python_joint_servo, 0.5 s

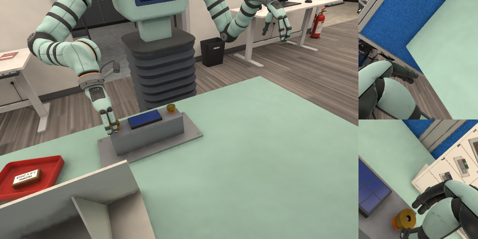R joints 25 52 -26 99 58 -76 56, 511 -324 953, 1 0 -100, 100 0 1, 34, tips 12 15 105, 18 62 105, 3 62 105. L joints 17 17 18 128 74 -139 53, 413 328 1055, 0 0 -100, -100 0 0, 81, tips 13 10 103, 18 -89 104, 3 -90 105. Torso joints 359. Base. Camera 1010 -301 1293, -75 27 -60, 40 91 -9
right.servo_j([0.437, 0.913, -0.453, 1.735, 1.013, -1.321, 0.972])
right.gripper.move(0.034)
right.move_thumb(0.012, 0.015, 0.105)
right.move_index(0.018, 0.062, 0.105)
right.move_middle(0.003, 0.062, 0.105)
left.servo_j([0.297, 0.295, 0.319, 2.228, 1.295, -2.434, 0.932])
left.gripper.move(0.081)
left.move_thumb(0.013, 0.010, 0.103)
left.move_index(0.018, -0.089, 0.104)
left.move_middle(0.003, -0.090, 0.105)
torso.move(0.359)
base.move(0.000, 0.000, 0.000)

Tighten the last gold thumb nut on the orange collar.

right.servo_j([0.379, 0.945, -0.438, 1.813, 1.010, -1.325, 1.005])
right.gripper.move(0.033)
right.move_thumb(0.012, 0.017, 0.104)
right.move_index(0.017, 0.062, 0.105)
right.move_middle(0.004, 0.063, 0.105)
left.servo_j([0.297, 0.295, 0.317, 2.231, 1.297, -2.439, 0.937])
